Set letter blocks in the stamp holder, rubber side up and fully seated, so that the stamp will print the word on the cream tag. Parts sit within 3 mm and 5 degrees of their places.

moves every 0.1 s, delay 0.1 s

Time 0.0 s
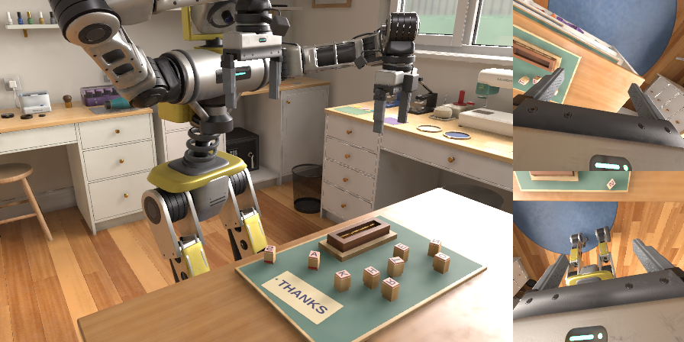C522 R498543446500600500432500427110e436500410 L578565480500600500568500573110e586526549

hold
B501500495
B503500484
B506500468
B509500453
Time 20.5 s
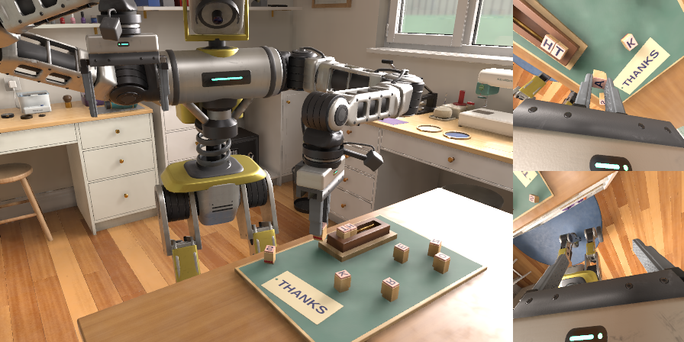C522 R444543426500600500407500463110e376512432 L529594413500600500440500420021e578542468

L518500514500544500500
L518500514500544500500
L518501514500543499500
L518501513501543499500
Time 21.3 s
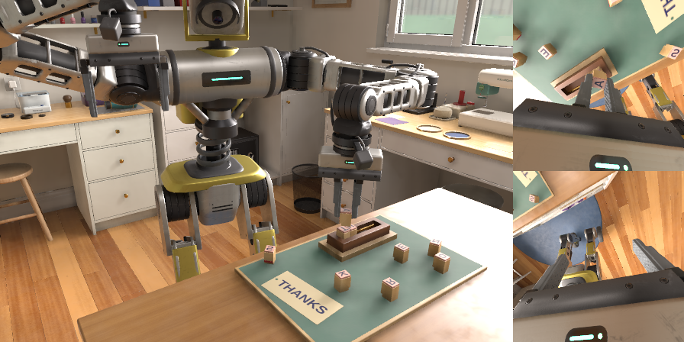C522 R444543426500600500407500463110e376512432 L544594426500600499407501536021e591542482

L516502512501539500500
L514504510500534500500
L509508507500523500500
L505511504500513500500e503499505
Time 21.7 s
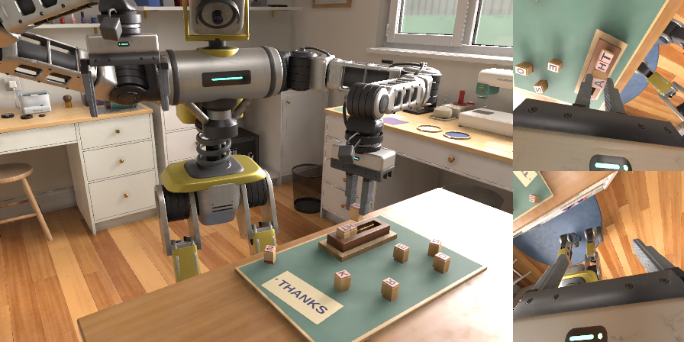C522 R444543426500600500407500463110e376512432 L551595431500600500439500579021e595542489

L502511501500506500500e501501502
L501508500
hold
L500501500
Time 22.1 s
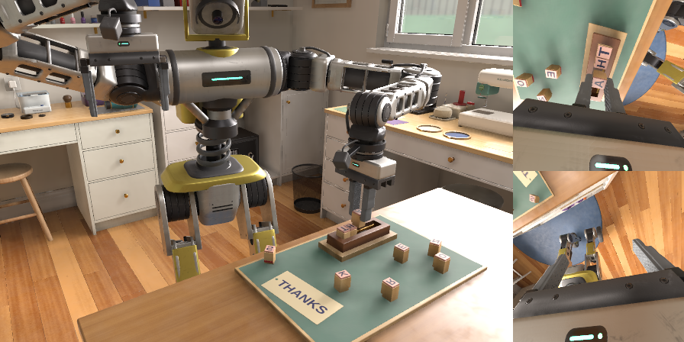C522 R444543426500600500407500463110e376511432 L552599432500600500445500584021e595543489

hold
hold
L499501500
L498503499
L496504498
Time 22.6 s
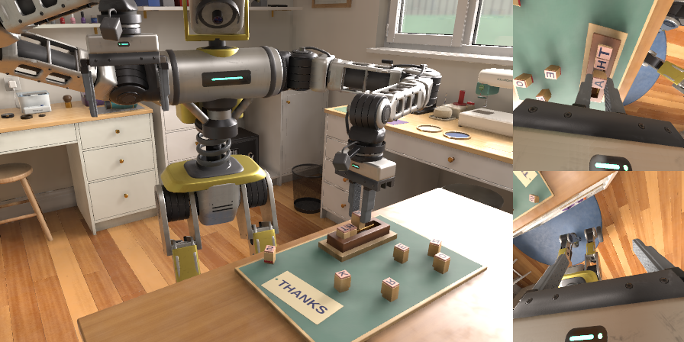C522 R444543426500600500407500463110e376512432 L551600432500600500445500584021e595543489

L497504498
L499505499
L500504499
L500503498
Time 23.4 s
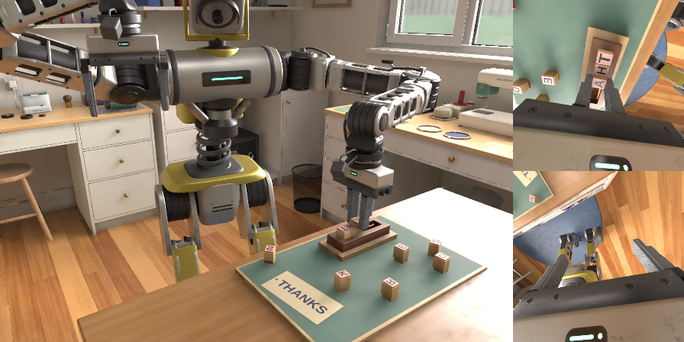C522 R444543426500600500407500463110e376512432 L550603431500600500445500584021e594545488

L499506500
L499505500
hold
L499501500500500500519
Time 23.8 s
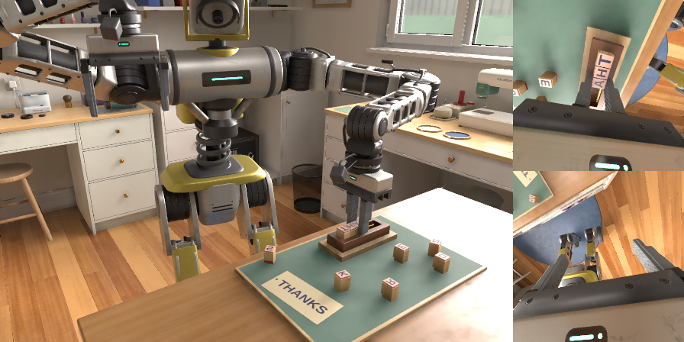C522 R444543426500600500407500463110e376512432 L550605431500600500445500583021e594546488

hold
L500500500
hold
hold
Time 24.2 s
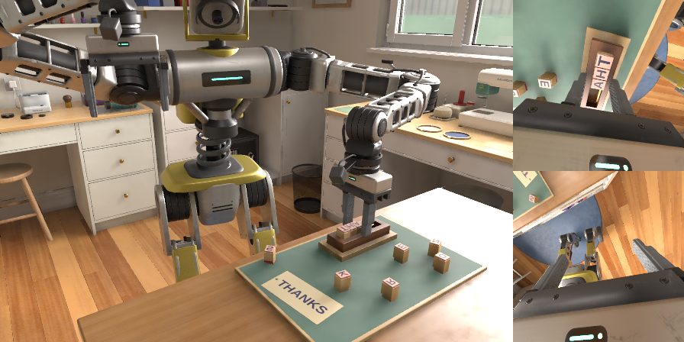C522 R444543426500600500407500463110e376512432 L550605431500600500445500583040e594546488

hold
L500496500
L500491500500501500500
L503486499500504500500
L509484497500509500500
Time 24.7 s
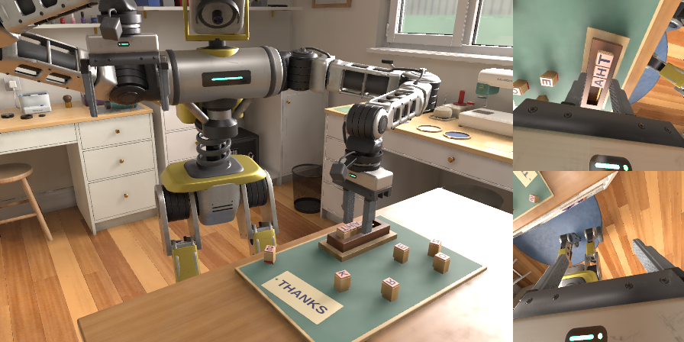C522 R444543426500600500407500463110e376512432 L550602431500600500446500584040e594544488

L521487493500519500500
L531493489500529500500
L539497486500538500500
L544499485500543500500
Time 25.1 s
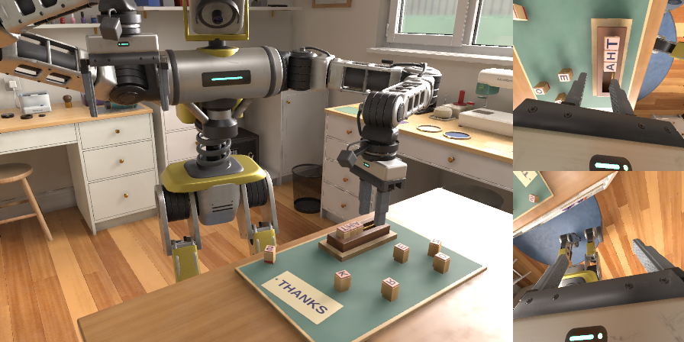C522 R444543426500600500407500463110e376512432 L561598428500600500477500597040e596542491

L546500485500545500500
L545501485500544499500
L538505487500538499500
L528510490500530500500
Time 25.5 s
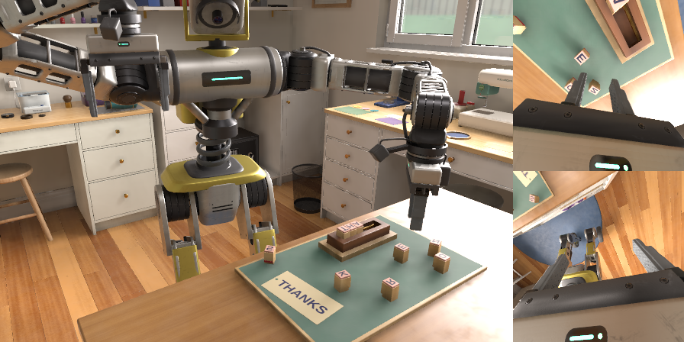C522 R444543426500600500407500463110e376512432 L581598422500600500540500592040e596542492

L517513494500518500500
L508512497500508499500
L502507499500503499500
L500503500
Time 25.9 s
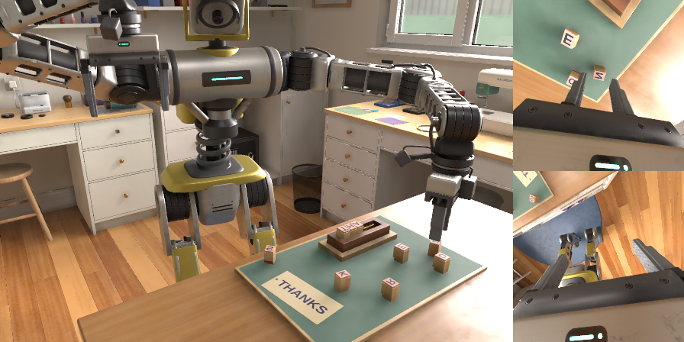C522 R444543426500600500407500463110e376512432 L587603420500600501560499580040e596543491

hold
hold
L500506500
L500512500
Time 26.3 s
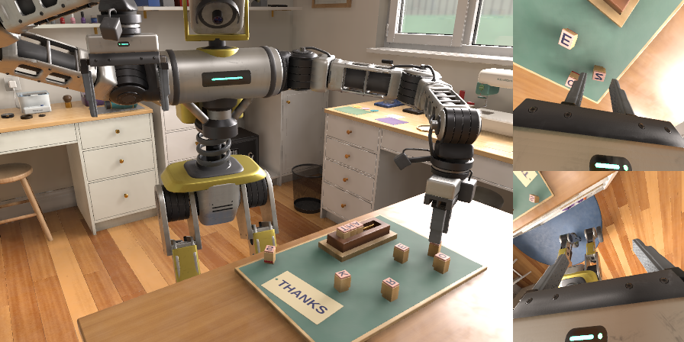C522 R444543426500600500407500463110e376512432 L587603420500600500560500580040e596544492

L500514500499500501500
L500512500499500501489
L500507500500500500500
L500502500
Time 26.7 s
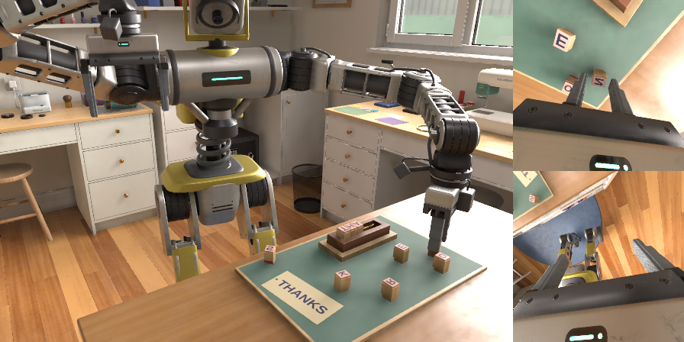C522 R444543426500600500407500463110e376512432 L587609420500600500560500580029e596546492

hold
L500500500500500500471
hold
hold
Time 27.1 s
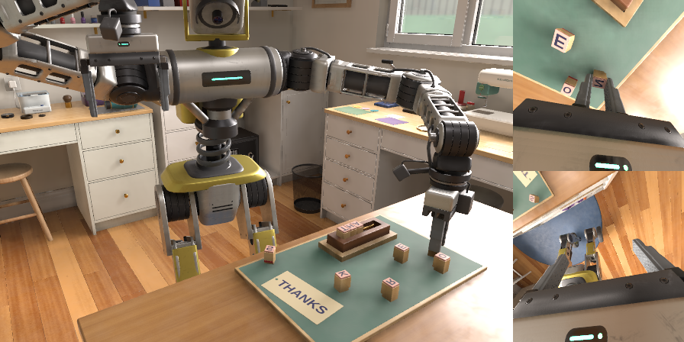C522 R444543426500600500407500463110e376512432 L587609420500600500560500580021e596546492

hold
L500498500
L500490500
L500481500500499500500
L497472502500497500500e502487501
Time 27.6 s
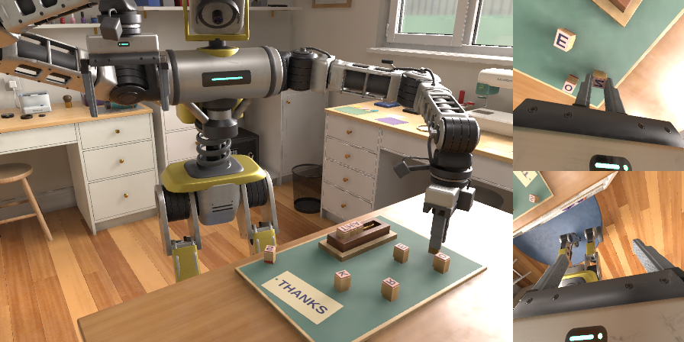C522 R444543426500600500407500463110e376512432 L587606420500600500560500580021e596545492

L493468504500492500500e503483503
L485474508500482500500e503487504
L476484512501472500500e502496504
L468492515500465500500e502499504
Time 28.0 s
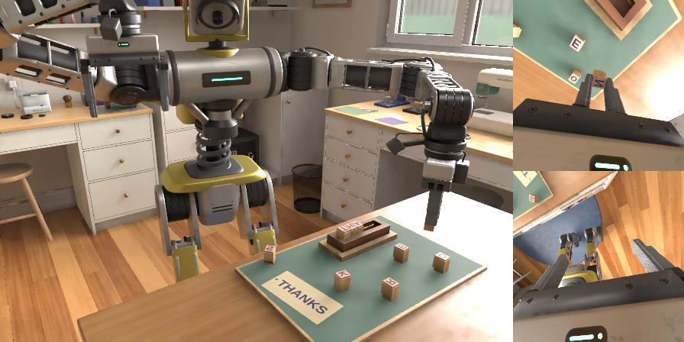C522 R444543426500600500407500463110e376511432 L580594423500600500538500593021e597539493

L464498517500460501500e502500504
L463501518500458501500
L464501517500459501500
L467502516500462500500
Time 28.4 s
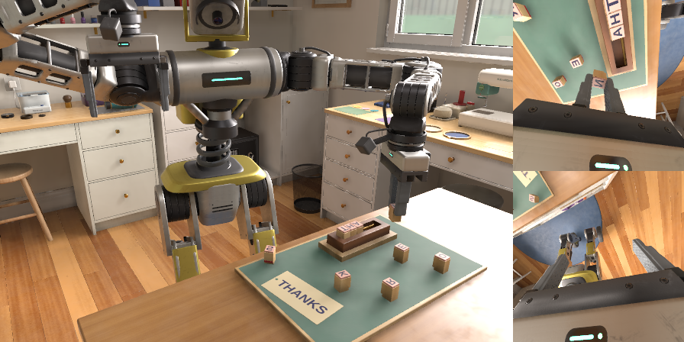C522 R444543426500600500407500463110e376512432 L564593430500600499479501598021e597540494

L472504514501467500500
L481508510501477501500
L489511505500487501500
L495511502
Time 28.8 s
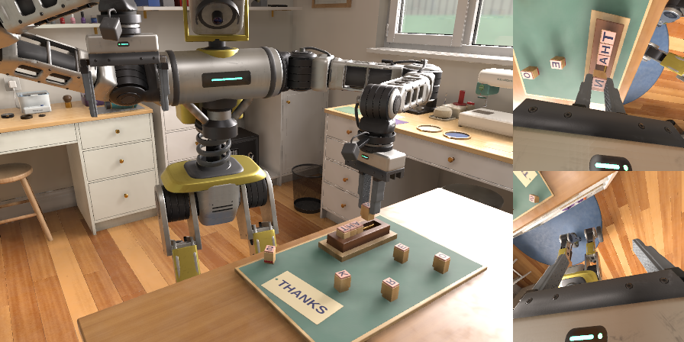C522 R444543426500600500407500463110e376512432 L556596434500600500447500585021e597541493

L499509500500499500500
hold
L500501500
L500500500
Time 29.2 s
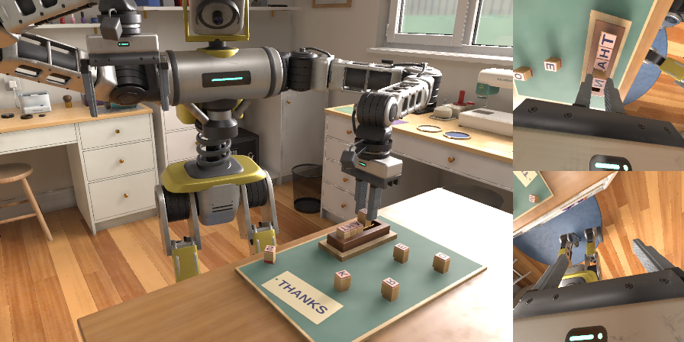C522 R444543426500600500407500463110e376512432 L555599434500600500445500584021e597543493

hold
hold
L499502499
L498504499
L498505499
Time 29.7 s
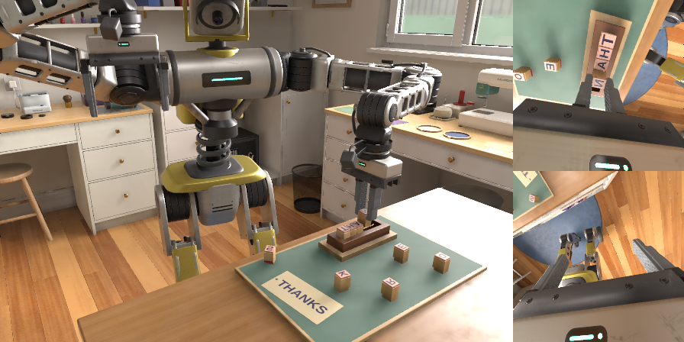C522 R444543426500600500407500463110e376512432 L555600434500600500445500584021e596543493

L499505499
L500504499
L500503499
L500503499
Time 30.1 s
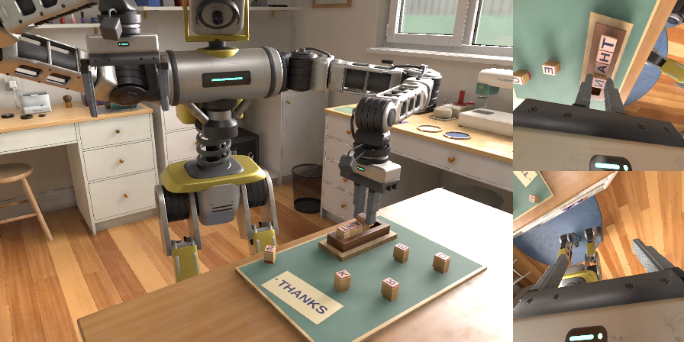C522 R444543426500600500407500463110e376512432 L554601433500600500445500584021e596544492

L500505499
L500506499
L500506500
L500505500
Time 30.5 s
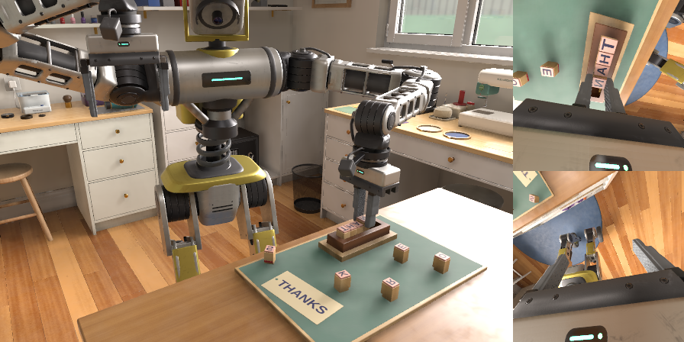C522 R444543426500600500407500463110e376512432 L554603433500600500445500584021e596545492

L500505500
hold
L500502500501500500519
hold
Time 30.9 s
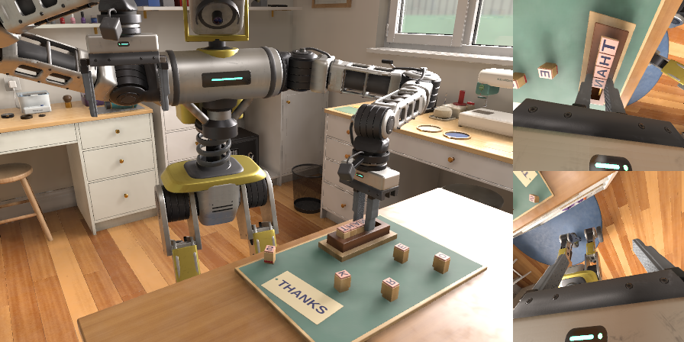C522 R444543426500600500407500463110e376512432 L554604433500600500445500584021e596545492

L500501500500500500500
L500499500
hold
L500499500
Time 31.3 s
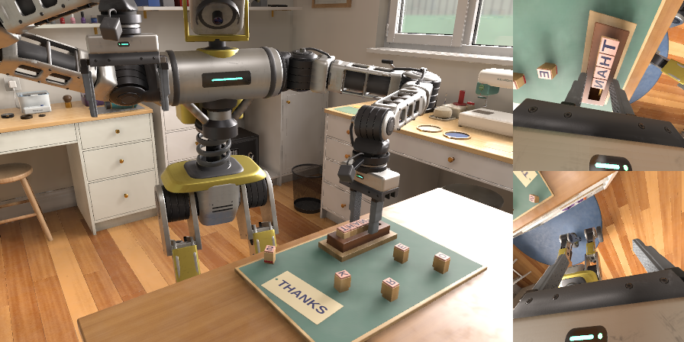C522 R444543426500600500407500463110e376512432 L554605433500600500445500584040e596545492

hold
hold
L500497500
L500493500
L499489498500498500500
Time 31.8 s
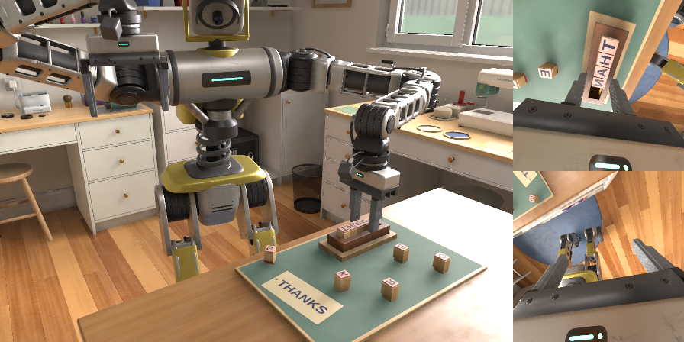C522 R444543426500600500407500463110e376512432 L554604433500600500445500584040e596545492

L497485495500495500500
L493486487500486500500
L489490477500476500500
L485495469500468500500e482497472
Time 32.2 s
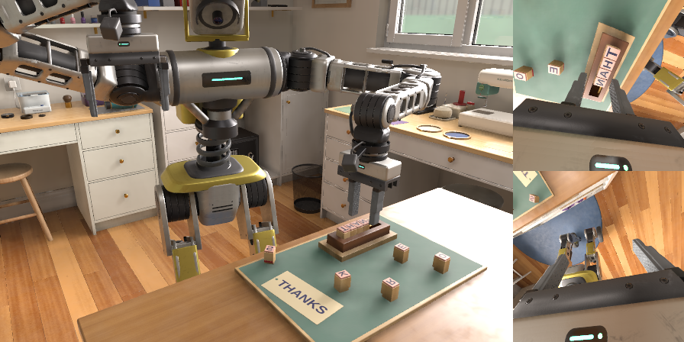C522 R444543426500600500407500463110e376512432 L552598427500600500429500570040e593543486

L482498464500463500500e477497468
L481500462500460500500
L480501462500459500500
L480500462499459500500
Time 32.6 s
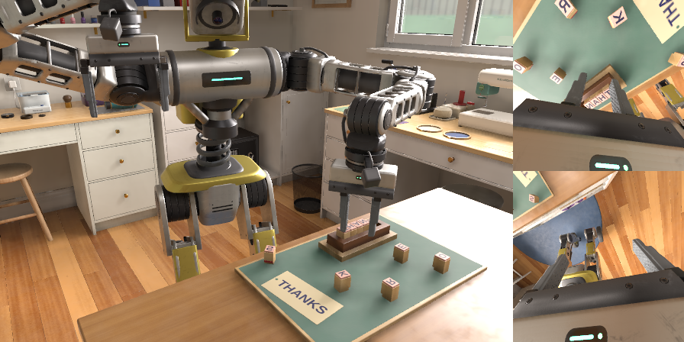C522 R444543426500600500407500463110e376512432 L544597411500600501402499520040e583543472

L481500462499459499500
L483503465499463499500
L486508472499470500500
L491512482499480500500
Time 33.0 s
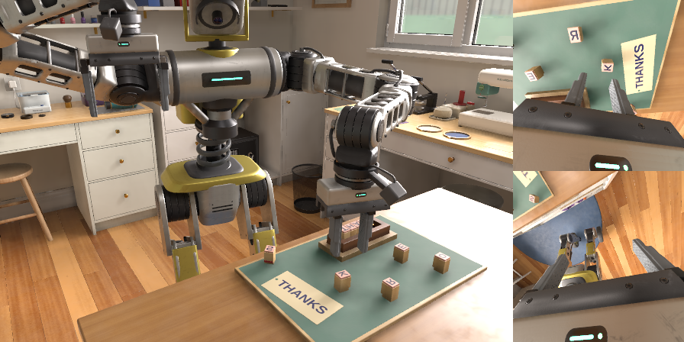C522 R444543426500600500407500463110e376512432 L538599396500600500406500466040e569543461

L496513491500490500500
L499510497
L500505499
hold
